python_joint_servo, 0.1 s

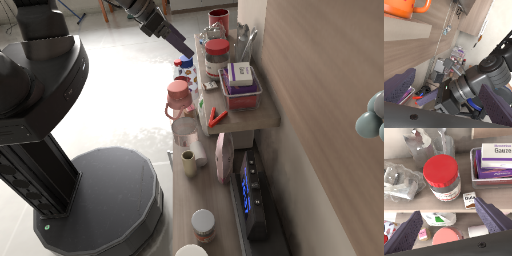R joints -25 27 10 126 87 -31 99, 511 31 426, 59 13 -79, 21 -98 0, 90. L joints -83 -51 -86 121 15 53 91, 444 136 619, 22 -97 -12, -97 -23 11, 110. Torso joints 530. Camera 530 -673 766, -3 72 -70, 99 -5 -10
right.servo_j([-0.438, 0.476, 0.167, 2.200, 1.523, -0.538, 1.728])
right.gripper.move(0.090)
left.servo_j([-1.454, -0.888, -1.504, 2.105, 0.258, 0.921, 1.584])
left.gripper.move(0.110)
torso.move(0.530)

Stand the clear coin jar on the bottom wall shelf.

right.servo_j([-0.439, 0.473, 0.170, 2.204, 1.536, -0.541, 1.718])
